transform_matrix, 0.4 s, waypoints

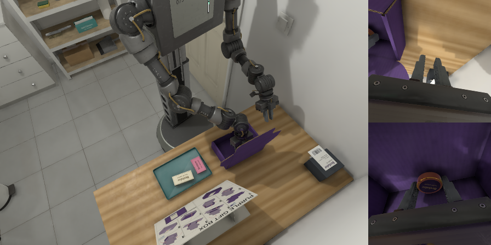R 571 -32 771, 35 -6 -94, 17 99 0, 50. L 539 175 859, 50 -8 -86, 17 99 0, 20. Base. Camera 778 -505 1851, -44 27 -86, 61 79 -6
right matrix: -0.922 0.172 0.348 0.571 0.160 0.985 -0.063 -0.032 -0.354 -0.003 -0.935 0.771; gripper: 0.050
left matrix: -0.853 0.165 0.496 0.539 0.145 0.986 -0.079 0.175 -0.502 0.005 -0.865 0.859; gripper: 0.020
base: 0.000 0.000 0.000

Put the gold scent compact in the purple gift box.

right matrix: -0.921 0.171 0.350 0.571 0.160 0.985 -0.060 -0.033 -0.355 0.001 -0.935 0.762; gripper: 0.065
left matrix: -0.852 0.165 0.496 0.539 0.145 0.986 -0.079 0.175 -0.502 0.005 -0.865 0.859
